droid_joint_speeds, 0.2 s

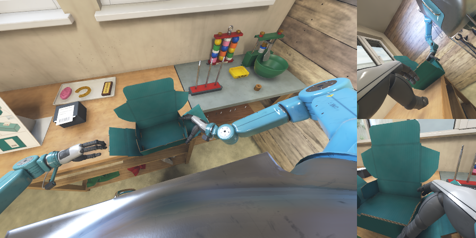R joints 66 54 -123 117 139 40 -16, 375 -122 61, 12 68 -72, 99 -6 11, 96, tips 16 -21 119, 23 112 122, -1 115 123. L joints 16 54 -39 68 151 -72 -120, 370 282 63, 16 -68 -72, -16 70 -69, 48, tips 15 -15 124, 21 -79 125, 4 -79 125. Torso joints 415. Base. Head -15 57. Camera 103 -18 608, 52 -14 -84, -27 -96 0

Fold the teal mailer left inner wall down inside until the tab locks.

[0.00, 0.00, 0.00, 0.01, 0.01, 0.01, -0.01, 0.00, 0.000, 0.000, 0.000, 0.000, 0.000, 0.000, 0.000, 0.000, 0.000, -0.02, -0.15, 0.11, -0.22, -0.07, -0.17, -0.06, 0.49, 0.000, 0.000, 0.000, 0.000, 0.000, 0.000, 0.000, 0.000, 0.000, -0.001, 0.000, 0.000, 0.00, 0.00, 0.00]
